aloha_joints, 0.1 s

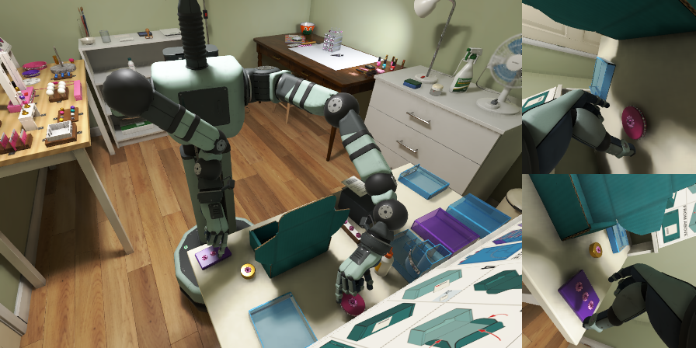R joints 119 -5 52 119 69 25 11, 447 -59 56, 9 -34 -94, 97 24 1, 49, tips 13 -3 104, 13 81 105, 5 37 63, -8 34 56. L joints 98 27 33 48 -9 -43 -113, 680 230 48, 42 2 -91, -6 100 -1, 51, tips 13 4 104, 13 -82 106, 5 -37 62, -8 -34 56. Torso joints 741. Base. Camera 919 -78 670, -73 24 -63, 31 95 0
[1.716, 0.469, 0.583, 0.845, -0.156, -0.748, -1.968, 0.63, 0.013, 0.004, 0.104, 0.013, -0.082, 0.106, 0.005, -0.037, 0.062, -0.008, -0.034, 0.056, 2.072, -0.081, 0.906, 2.079, 1.210, 0.435, 0.186, 0.61, 0.013, -0.003, 0.104, 0.013, 0.081, 0.105, 0.005, 0.037, 0.063, -0.008, 0.034, 0.056, 0.741, 0.000, 0.000, 0.000]

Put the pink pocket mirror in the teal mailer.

[1.675, 0.465, 0.592, 0.801, -0.170, -0.761, -1.973, 0.63, 0.013, 0.004, 0.105, 0.013, -0.082, 0.106, 0.005, -0.037, 0.062, -0.008, -0.034, 0.056, 2.072, -0.081, 0.906, 2.077, 1.209, 0.435, 0.185, 0.61, 0.013, -0.003, 0.104, 0.013, 0.082, 0.105, 0.005, 0.037, 0.063, -0.008, 0.034, 0.056, 0.741, 0.000, 0.000, 0.000]
